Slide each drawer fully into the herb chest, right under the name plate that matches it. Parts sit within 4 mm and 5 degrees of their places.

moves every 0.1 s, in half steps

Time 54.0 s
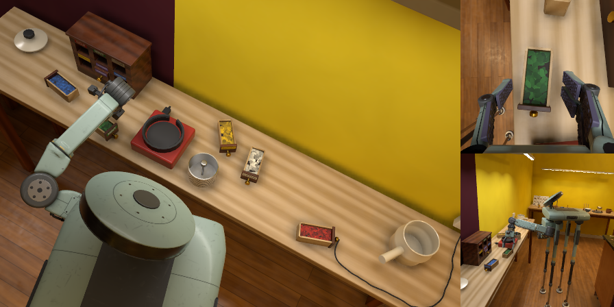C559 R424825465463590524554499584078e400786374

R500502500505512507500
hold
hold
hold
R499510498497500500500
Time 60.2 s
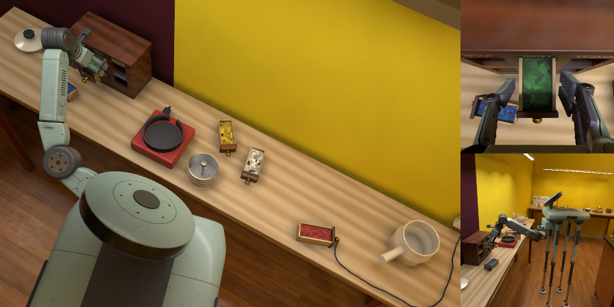C559 R412806506522588541588500453070e408796403

R469504436
R463504428
R469504436
R481504460499500498500
R491502484499500498460
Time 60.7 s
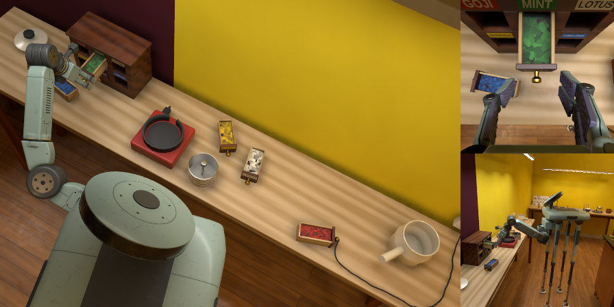C559 R405807491522588542589500453070e400800389

R497502495
R499504498e498510501
R500506500
R501506502
R503504505
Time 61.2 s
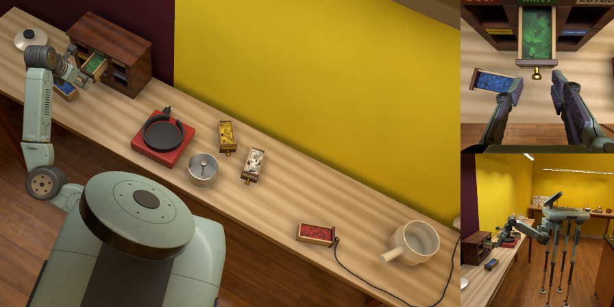C559 R404808490522588541589499453041e399802389

R504500509
R511498522
R517498534
R524498544
R526498550
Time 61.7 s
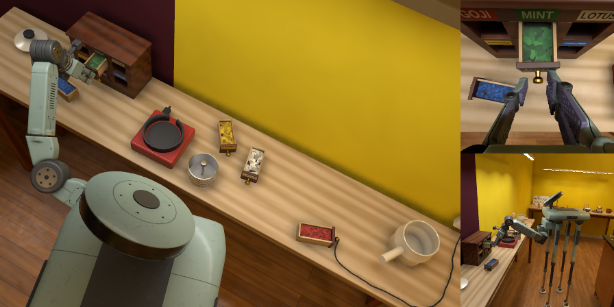C559 R408808497523588541588499453030e402800395

R524496547
R522496541
R518498532
R514498527
R507498517
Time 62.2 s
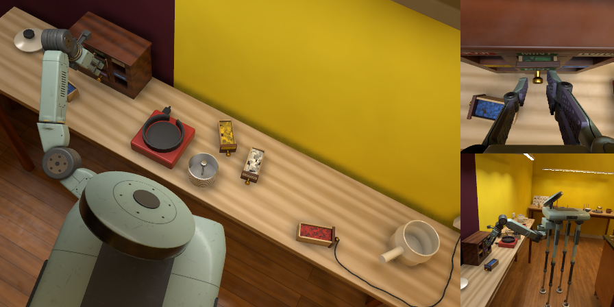C559 R413807507523588541588499453030e408797404

R504498509
R502500503
hold
hold
R498500494502498499540
R492498481502498499540
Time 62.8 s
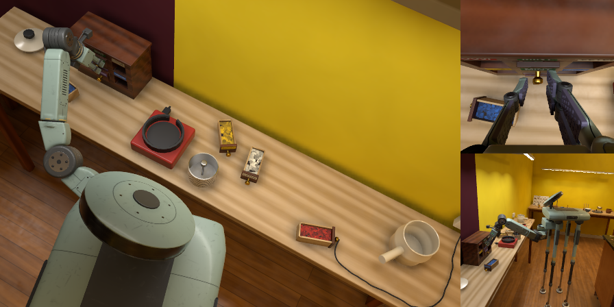C559 R413807508522588541589499454031e409797404

R480498465500500500540
R478494452500500500540
R491494450500500500535
R511496450
R532498452
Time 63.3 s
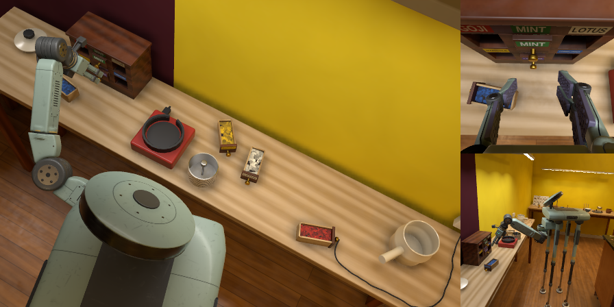C559 R411805496522588542589500454069e402799394

R546496455500498500500
R561496454
R575498454499496498500
R583500455
R592502456499498498500
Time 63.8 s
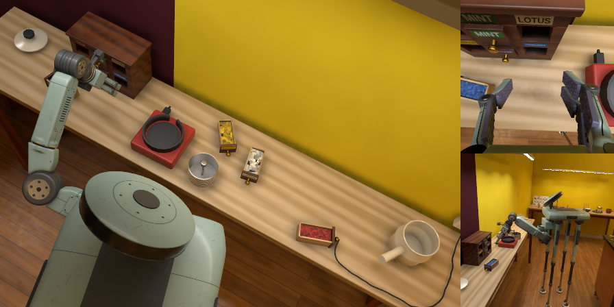C559 R428805484521588543590500457078e398800384

R599502456499498498500
R605502454500496500500
R608504455
R615506454499498498500
R619508454499498498500
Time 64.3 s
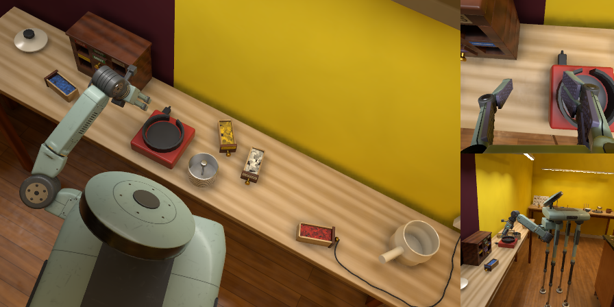C559 R456806472519588544591500459078e398797381

R621510453499496498500
R621512453499496498500e523468528
R624512453499498498500
R622514454499498498500e535466549
R624516453499496498500e542476569
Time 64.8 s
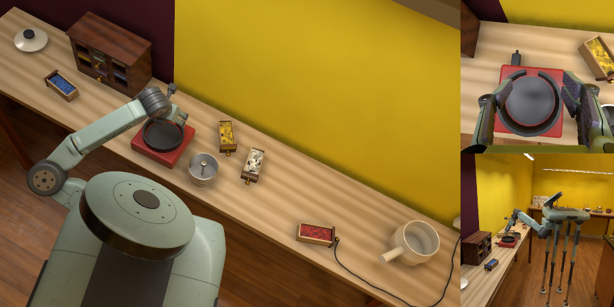C559 R488809460517588544593500463078e404787389

R625518455e552490590
R621520455500496500500e565500604
R621520455e578494602
R621522455499496498500e591494600
R613522456499496498500e599492589
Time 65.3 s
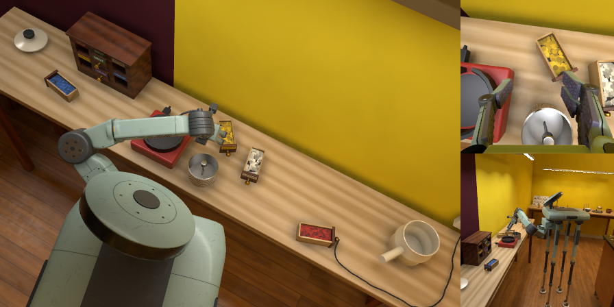C559 R520815447515588545594500467078e423784414

R608522459e605494582
R602522461502498499500e604486563
R596524463500496500500e606498559
R589524466e601496545
R579522470499498498500e588492530
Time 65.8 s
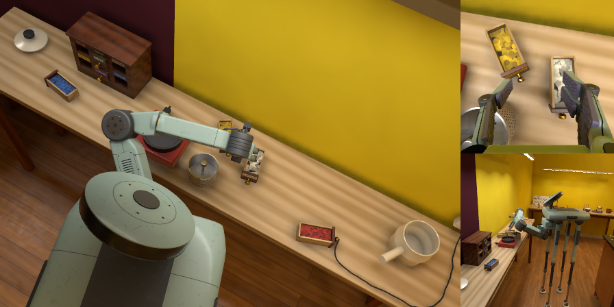C559 R547821437514588545595501470078e452782432

R564518476e575502525
R552518480500498497500e566520527
R530518491e540520518
R514514495500500500500
R503506498500500500500
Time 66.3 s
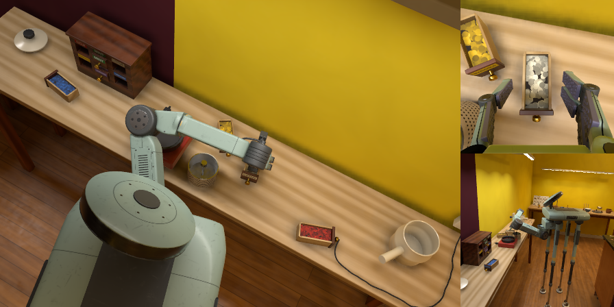C559 R558825433514588545596500471078e466784436

hold
hold
hold
R498510497
R494522492498500501500
R495534493
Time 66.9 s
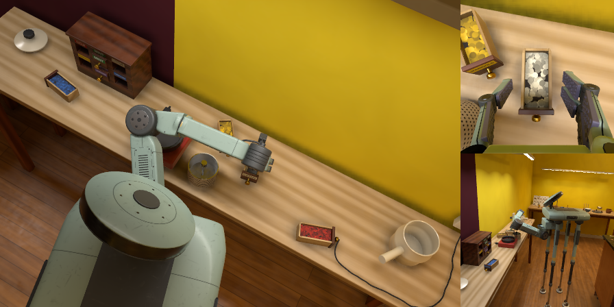C559 R558828432513588545596500471078e466785437

R499540498500502500466
R500534500
R500520500
R500508500
hold
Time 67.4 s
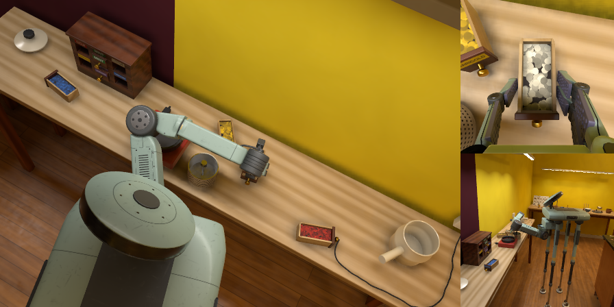C559 R557835432514588545596500471058e465787438

hold
hold
R500494500
R500484500
R500472500
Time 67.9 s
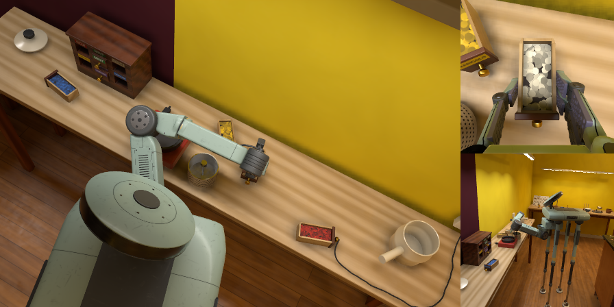C559 R557834432514588545596500470053e465787438

R498462501
R487454507
R473452514498502501500
R459454522497504500500e455508493
R448456527497504500500e443516492
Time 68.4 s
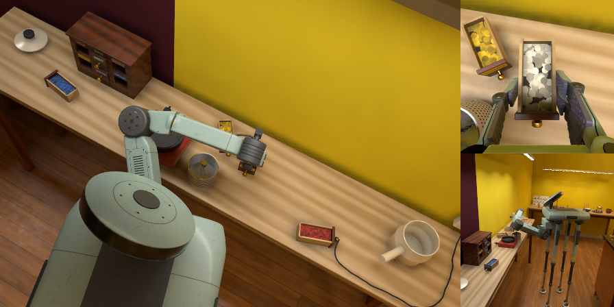C559 R552822434514589544595500469053e459785436

R434458532498504501500e432520487
R421462534498506501500
R409468538498506501500
R402472541498504501500e402510452
R393476543498504504500e399508442
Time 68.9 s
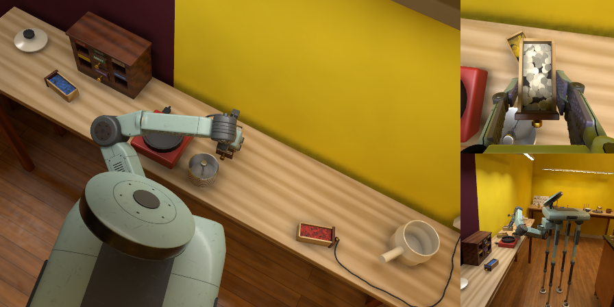C559 R531813444517590541593499464053e437791429

R385478543e399504427
R383484542498504501500e403510420
R378484543498504501500e404512411
R378488543500504500500e424526424
R375490545e432520419
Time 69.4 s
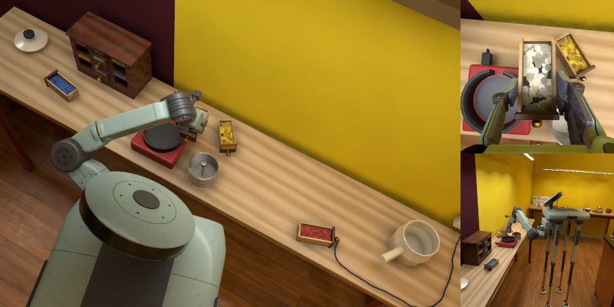C559 R500808455517590539592499460053e412795408

R375492545501502502500e443524428
R374490544501504502500e452514426
R378492543e461510432
R375494543503504500500e470520448
R378494543e477528465
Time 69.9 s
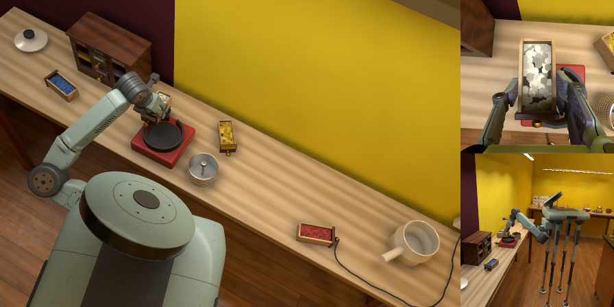C559 R467806467519590539590499457053e400801390

R379496545503504500500e484528477
R382496545
R389496545503502500500
R401496544503502500500
R411496541503502500500
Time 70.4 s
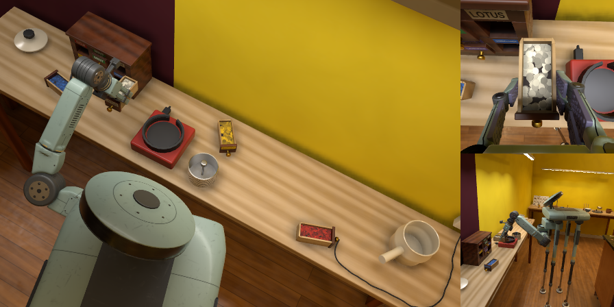C559 R436805478521589540589499455053e398806387

R431498537503502500500
R446498534503502500500
R470500527
R488500518502500499500
hold
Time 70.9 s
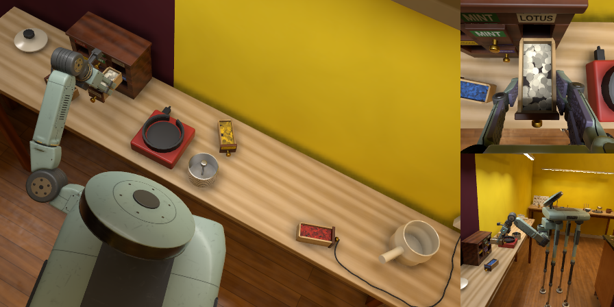C559 R424805486522588541588499453053e399806390

hold
hold
R502498503501500502500
R503496505
R507498513
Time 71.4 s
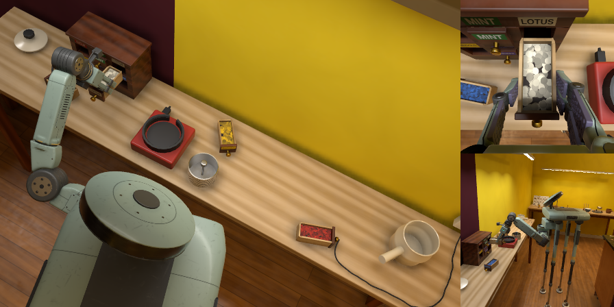C559 R424805487522588542588500453053e399805390

R510500520502500499500
R513502525
R515502524
R514502522
R513502525
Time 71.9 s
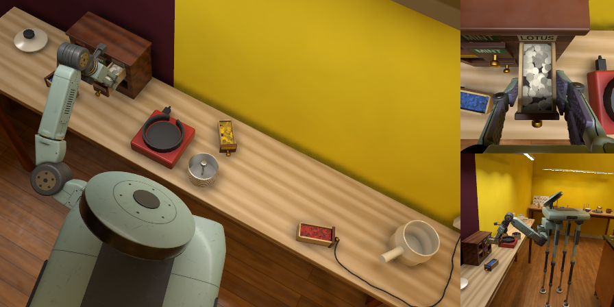C559 R427805493522588542588500453053e401804395

R513500525
R512500523
R511500519
R508500514
hold
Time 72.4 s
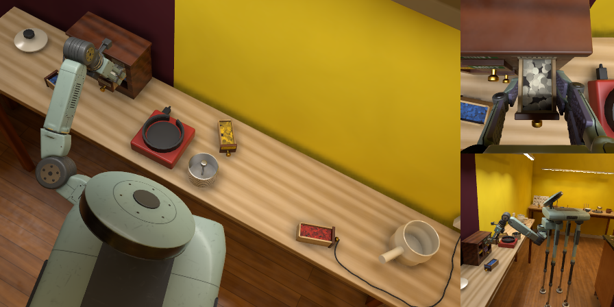C559 R430805498522588542588500453053e404803399

hold
hold
hold
R501500502500500500517
hold
R501500502
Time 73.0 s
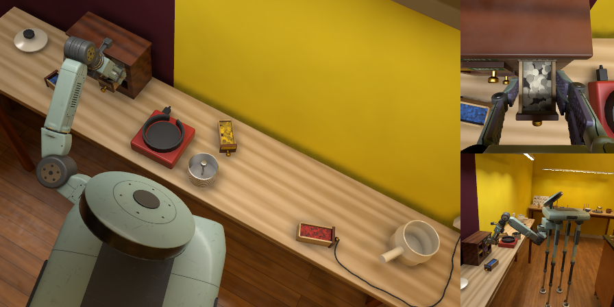C559 R431805499522588542588500453057e404803400

R500500500
R497500492
R489502481
R477504457
R467506437498500501500
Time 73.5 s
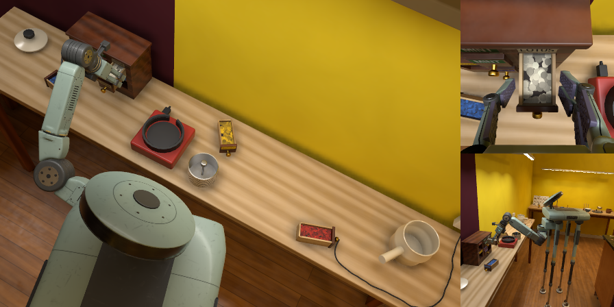C559 R428806494522588542588500453070e402804396

R461508429
R466506436
R478504459
R490502480498500501460
R498504494
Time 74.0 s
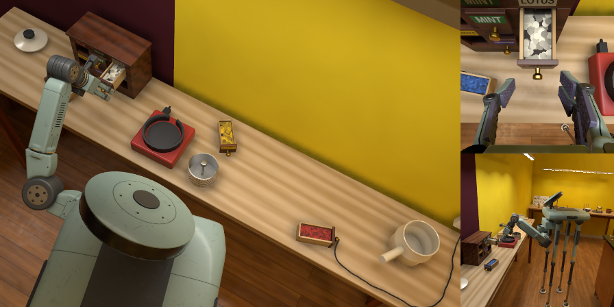C559 R421807481521588542588501453069e396808384

R499504498
R500504500
R501504502
R503504505
R504500509
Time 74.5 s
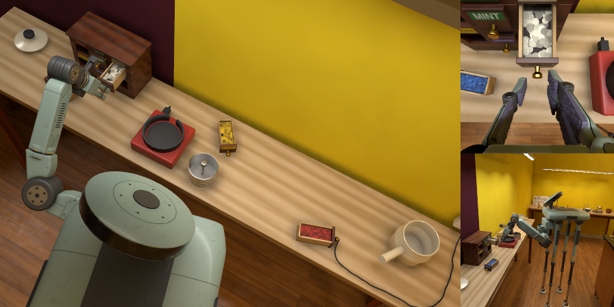C559 R421808481521589541589501453030e396808384

R511498522
R517498534
R525498546
R526498550e521494546
R525496549502500499500
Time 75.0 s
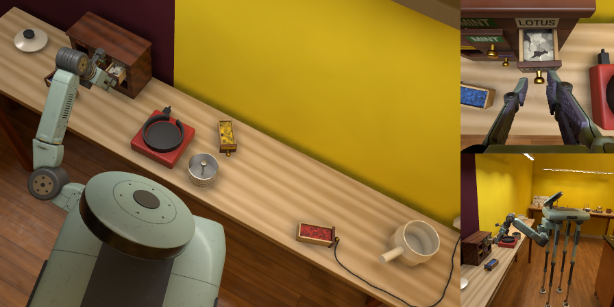C559 R426807490521589541588501453030e400806393

R523498543
R519498533
R514498527
R508498519500500500500
R505500511
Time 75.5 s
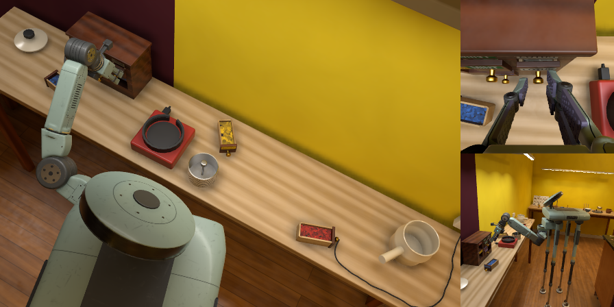C559 R431807499522588541588500453030e404804400

hold
R502500503
hold
hold
R498500494502500499540
R492498481502500499540
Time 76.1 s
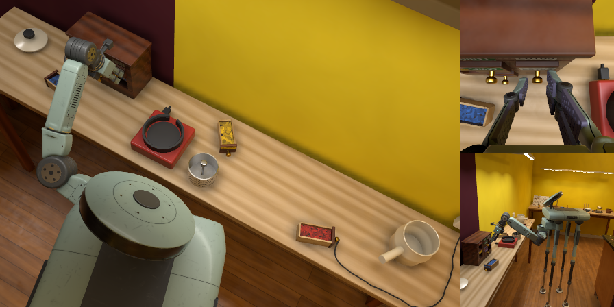C559 R431807498522588541588500453032e404804400

R480496465500498500540
R478494452500500500540
R490494445498502501537
R510496449498504501500
R532496448497508502500
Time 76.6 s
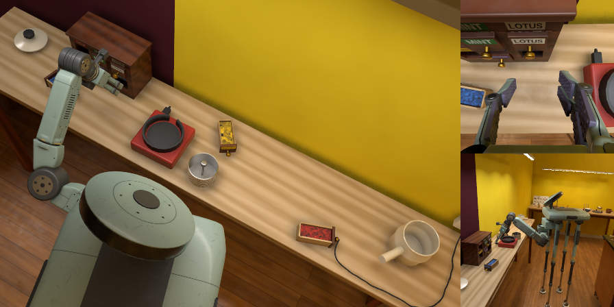C559 R429806485522589541587501451072e399806391

R545496446496510501500e489480461
R558496444494510502500e494472467
R570496443494512502500e496482478
R582498443494514502500e501490494
R587498443492516503500
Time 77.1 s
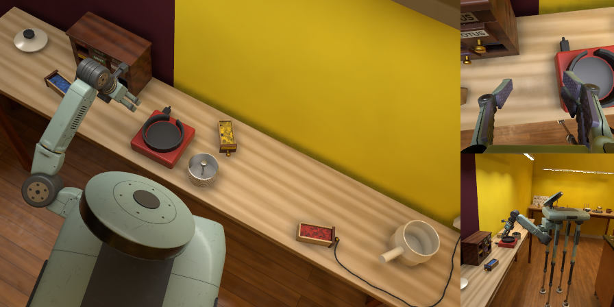C559 R447805471524591535582501443078e398802384

R595500440493518505500
R602502439493518505500
R606504439492518503500
R608504437491520504500
R611506438492520506500
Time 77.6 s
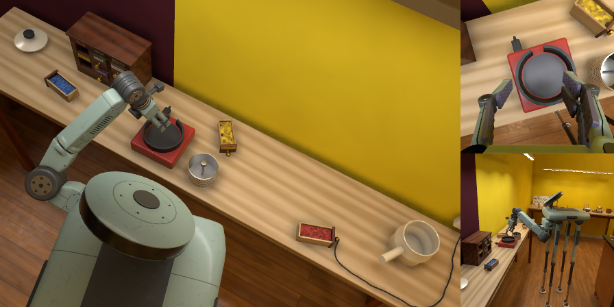C559 R474806454523594525571501430078e400797388

R614508436493522505500
R615510434493522505500
R614510436492522506500e542466556
R615510434493522507500e555468569
R617514433495524506500
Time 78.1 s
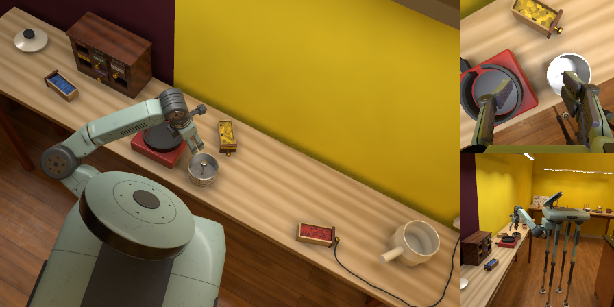C559 R504808437521597515556501417078e411787401

R617516433495524506500
R615516434495522506500e584468575
R614518433495522506500e602490594
R614520436495524506500e619502597
R614520436496524508500e629498584
